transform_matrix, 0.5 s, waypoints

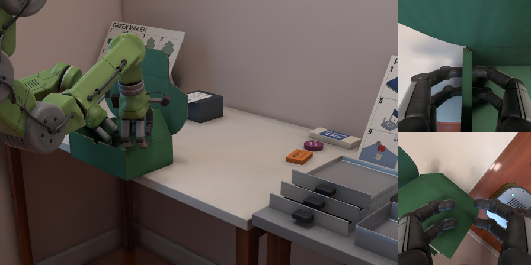R 454 -82 885, 25 16 -95, -76 -58 -30, 29, tips 18 -22 131, 18 23 131, -18 23 131, -18 -21 130. L 550 188 796, 54 6 -84, 0 -100 -7, 5, tips 20 15 129, 18 -6 128, -18 -5 128, -18 16 126. Base. Camera -405 -1137 1373, 67 66 -33, 70 -71 -1
right matrix: 0.601 -0.759 0.250 0.454 -0.799 -0.579 0.161 -0.082 0.023 -0.297 -0.955 0.885; gripper: 0.029; thumb: 0.018 -0.022 0.131; index: 0.018 0.023 0.131; middle: -0.018 0.023 0.131; ring: -0.018 -0.021 0.130
left matrix: 0.842 -0.002 0.540 0.550 -0.038 -0.998 0.056 0.188 0.539 -0.068 -0.840 0.796; gripper: 0.005; thumb: 0.020 0.015 0.129; index: 0.018 -0.006 0.128; middle: -0.018 -0.005 0.128; ring: -0.018 0.016 0.126
base: 0.000 0.000 0.000

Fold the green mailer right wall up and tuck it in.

right matrix: 0.840 -0.465 0.280 0.475 -0.532 -0.809 0.251 -0.072 0.109 -0.360 -0.927 0.875; gripper: 0.028; middle: -0.018 0.022 0.131; ring: -0.018 -0.023 0.131
left matrix: 0.835 -0.003 0.551 0.548 -0.042 -0.997 0.057 0.188 0.549 -0.071 -0.833 0.783; gripper: 0.000; thumb: 0.019 -0.002 0.117; index: 0.018 0.016 0.109; middle: -0.018 0.017 0.109; ring: -0.018 -0.002 0.115
